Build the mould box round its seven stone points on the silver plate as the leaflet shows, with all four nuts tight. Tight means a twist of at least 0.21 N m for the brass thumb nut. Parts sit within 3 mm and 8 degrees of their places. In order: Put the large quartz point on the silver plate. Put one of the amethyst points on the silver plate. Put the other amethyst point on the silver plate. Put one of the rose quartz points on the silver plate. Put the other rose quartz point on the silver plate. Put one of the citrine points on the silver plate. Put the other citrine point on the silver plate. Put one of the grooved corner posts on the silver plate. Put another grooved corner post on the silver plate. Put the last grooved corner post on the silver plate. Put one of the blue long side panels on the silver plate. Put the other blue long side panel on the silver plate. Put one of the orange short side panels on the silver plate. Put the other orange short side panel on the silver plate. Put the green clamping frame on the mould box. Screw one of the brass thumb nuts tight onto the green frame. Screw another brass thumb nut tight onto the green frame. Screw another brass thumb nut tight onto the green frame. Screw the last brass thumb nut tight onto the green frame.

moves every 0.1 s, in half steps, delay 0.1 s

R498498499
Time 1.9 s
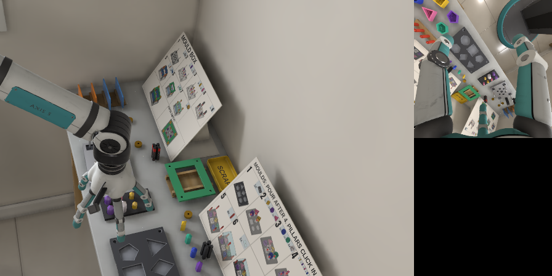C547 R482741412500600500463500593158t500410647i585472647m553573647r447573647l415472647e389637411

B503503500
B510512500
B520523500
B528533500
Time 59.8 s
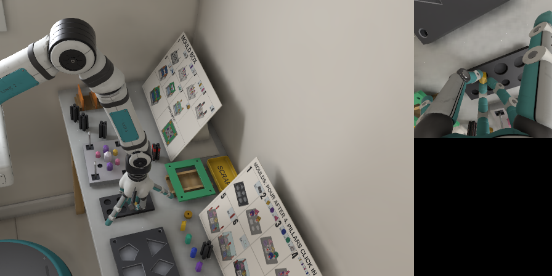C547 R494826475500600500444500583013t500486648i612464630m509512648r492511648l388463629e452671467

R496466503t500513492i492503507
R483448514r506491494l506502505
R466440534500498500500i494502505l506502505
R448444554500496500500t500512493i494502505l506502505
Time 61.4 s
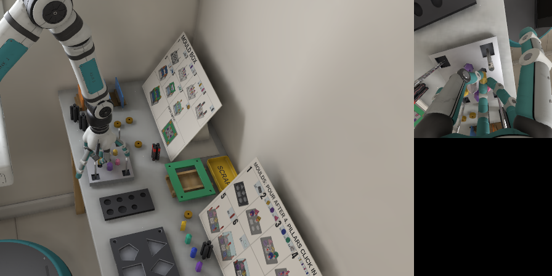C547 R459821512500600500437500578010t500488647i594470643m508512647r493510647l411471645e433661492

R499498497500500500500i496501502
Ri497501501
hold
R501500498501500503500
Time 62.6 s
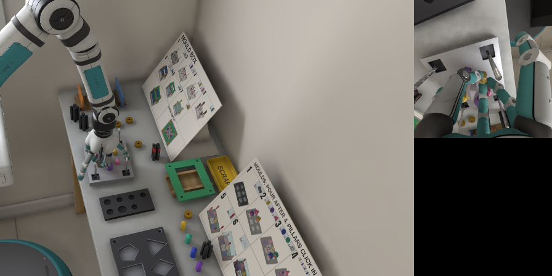C547 R460823512493600501437495578011t500487647i589471645m508511647r493510646l411471645e437665492

hold
hold
Rr506492495
hold
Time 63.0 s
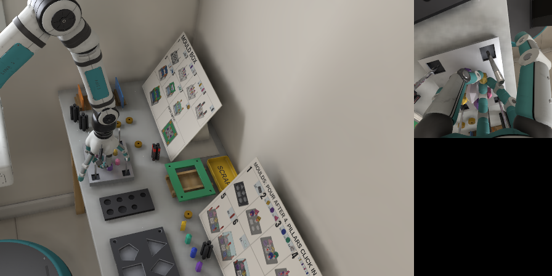C547 R460825512493600501437495578011t500487647i589471645m508511647r493510646l411471645e437665493

Rt500506497m496494497r503496498
Rt500499500m500499500r500500499
Rm500501500r500501500
R499500497m500501500
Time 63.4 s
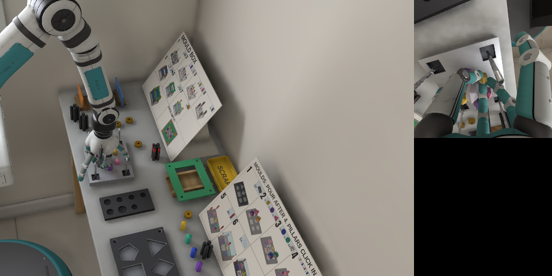C547 R460825512493600501437495578013t500486647i589471645m509512648r492511647l411471645e437665493

Rt500500499m500501500r500501500
Rt500499499i502499499m501501499r499501499l498499499
Rt500495500m503503499r497504500
Rt500494500m503503499r497504500
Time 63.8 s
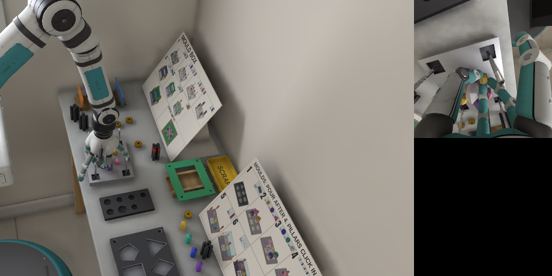C547 R460825512493600501437495578015t500485647i589471644m510514648r491512646l411471645e437666493

Rt500497500i505499498m502502500r498502500l495499498
Ri511497494l489496494
R499488497i513496492m499499500l487496492
R499470497i513496491l487496491
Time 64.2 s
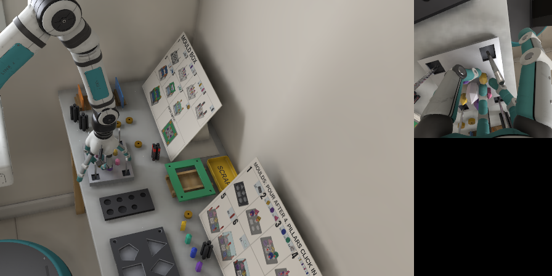C547 R460824512493600501437495578023t500481647i599468640m512516647r489515646l401468640e437665493

R499458497i511496492l489496492
R499458497l492497494
R498470499i506498496l494498495
R500486500i504499496l496499497
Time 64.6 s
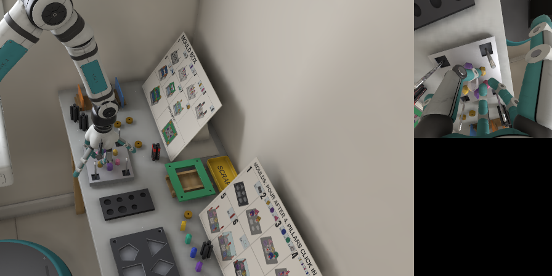C547 R460817512494600501437495578022t500481647i609464632m511515647r489515646l391464632e433660490

hold
R499498497
hold
R499488502500502500500t500497500i501500500m502503500r498503500
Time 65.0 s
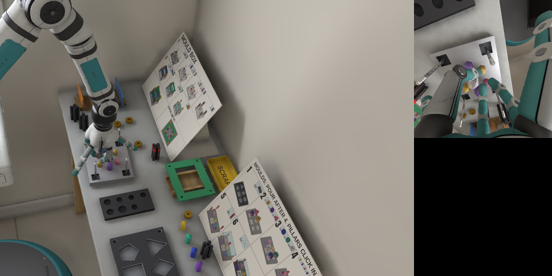C547 R460816512493600501437495578022t500481647i612464629m511515647r489515646l387463629e432659490

R498470512500508500500t500493500m504506500r496506500
R495458529498516499500t500491500m506508500r494508500
R493458546498526499500
R493462562497534496500
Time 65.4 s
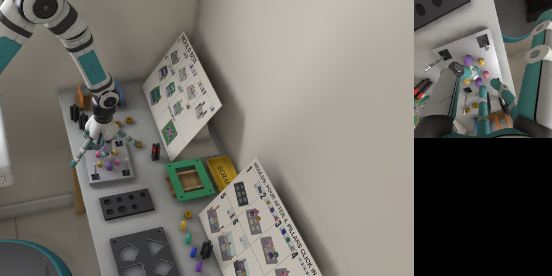C547 R459809517494600500445496583035t500474647i613464629m515520647r485520646l387463629e428656489

R493464567497538496500
R492470569499538497500
R490478568499538497500
R490486568499538497500
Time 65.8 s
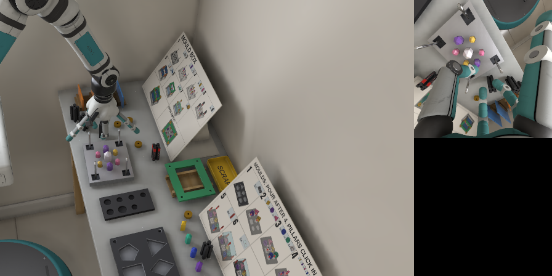C547 R458803532497600500470499595041t500472647i613464629m517523647r483523646l387463629e422654493

R491494566500538496500
R492504564500536496500
R492512560501534498500
R494522545501526498500
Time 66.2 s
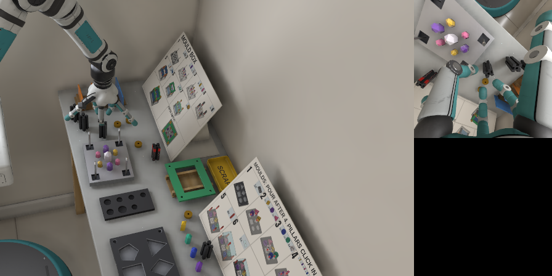C547 R457803547499600499498501600041t500472647i613464629m517523647r483523646l387463629e419657500

R496532523501512498500
R499528506501504498500
R499512497
hold
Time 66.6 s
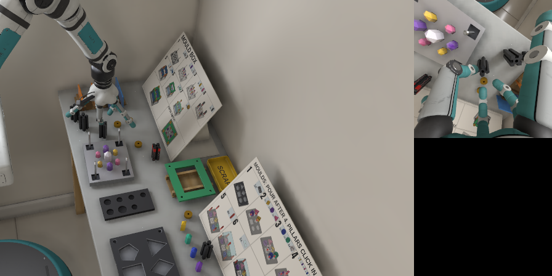C547 R456809552500600499507501600041t500472647i613464629m517523647r483523646l387463629e421662506

R499498497
hold
R499506497
R497520496502500501500
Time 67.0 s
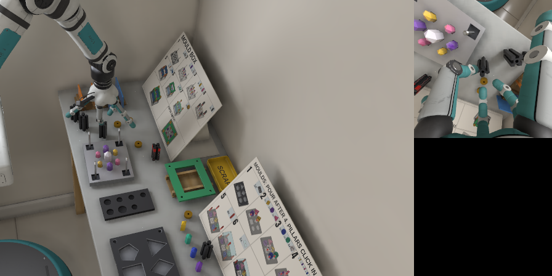C547 R456809552500600499507501600041t500472647i613464629m517523647r483523646l387463629e421662506

R499532497
R499536497
R499534497
R499528497
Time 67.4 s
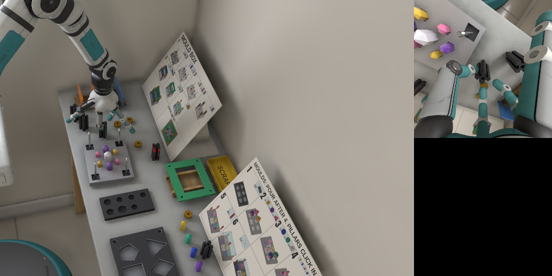C547 R456816552500600500507500600041t500472647i613464629m517523647r483523646l387463629e423666508

R499518497
hold
hold
R499498497
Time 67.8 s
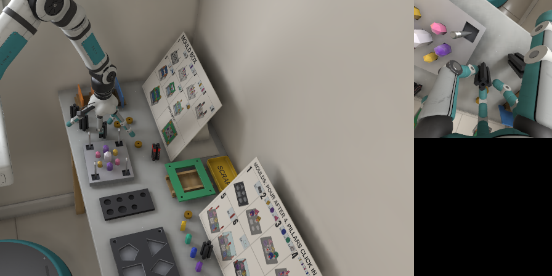C547 R456820552500600500507500600041t500472647i613464629m517523647r483523646l387463629e425669510

hold
Rt500504500m497497500r502498500
Rt500505500m497495500r503497500
Rt500505500m497495500r503497500
Rt500505500m496495499r503496500
Rt500505500m496495499r502496500
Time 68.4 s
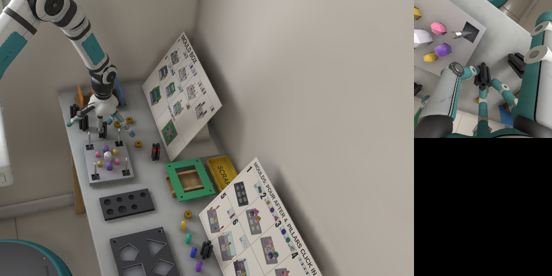C547 R456820552500600500507500600032t500477647i613464629m514519647r486521646l387463629e425669510

Rt500505500r502496500
Rt500505500m499498500r503496500
Rt500500499m501500500r503496500
Rt500504498m498497499r502498499
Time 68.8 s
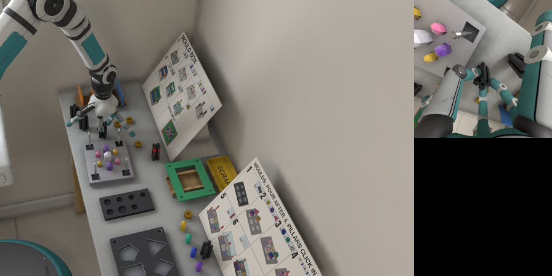C547 R456820552500600500507500600026t500480648i613464629m512517647r488517647l387463629e425669510

Rt500510494i497500502m494492495r504494495l502501502
Rt500517491i494501505m491488492r507490493l506502505
Rt500517491i494502506m491487492r507489493l506502505
R499484497i494502505l506502505
R499462497i494502505m493487493l506502505
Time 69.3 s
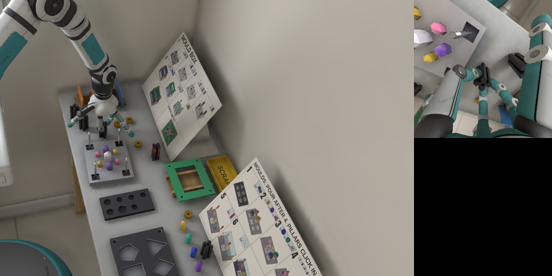C547 R456820552500600500507500600022t500482646i608465634m510516646r489516646l393465634e424668510

R503436495500498500500i493502505l506502505
R513416489500492500500m494487493l506502504
R526408478500482500500r506489494l506502504
R541412468500472500500
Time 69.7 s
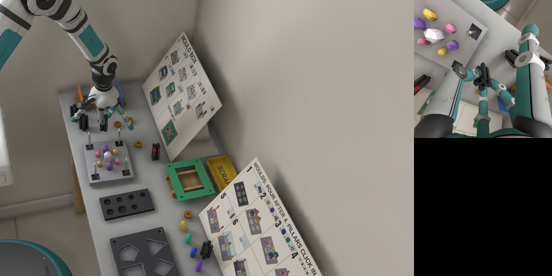C547 R458805550500600500502500600022t500482646i597468642m510516646r489516646l399468639e420658501

R550428463500468500500i503499498l506502504
R551450462500466500500
R544470465498470499500
R533484473498476499500
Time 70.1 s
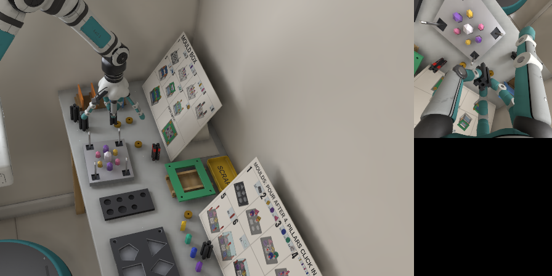C547 R469792543500600501478499598022t500482646i597468642m510516646r489516646l405469643e421653493

R520490484500486500500
hold
hold
hold
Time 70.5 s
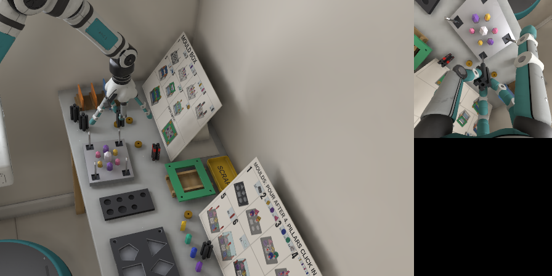C547 R473790540500600500470500595022t500482646i598468641m510516646r489516646l406470644e422653492

R497502496m495486493r505488494
R497506496
R496508498
R496508498500498500500
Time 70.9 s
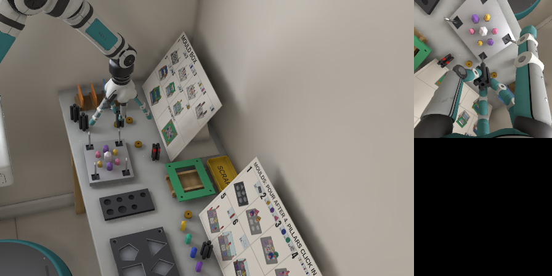C547 R472791540500600500470500595022t500482646i598468641m511515646r489516646l406470644e422653492

R497508496
R497508496
R499508497
R499510497
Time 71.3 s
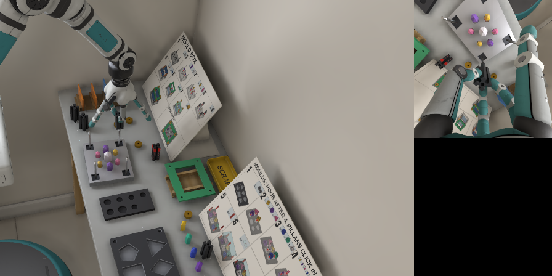C547 R472793540500600500469500595022t500482646i598468641m511515646r489516646l406470644e423654493

R499510497
R499508497
R498504499
hold
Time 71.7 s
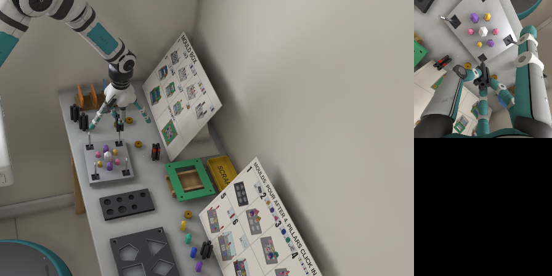C547 R472796540500600500469500595022t500482646i598468641m511515646r489516646l406470644e424655494

R499500497
hold
R499498497
R499508497
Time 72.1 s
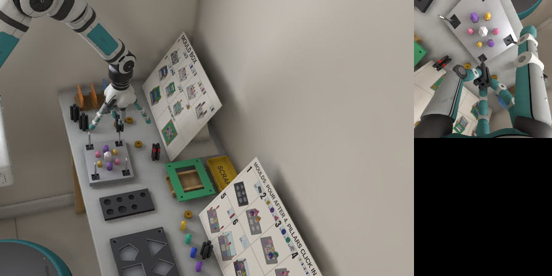C547 R472796540500600500469500595022t500482646i598468641m511515646r489516646l406470644e424656494

R497526496m495486492r504488494l500500499
R499544497
R499556497
R497558496l503501501
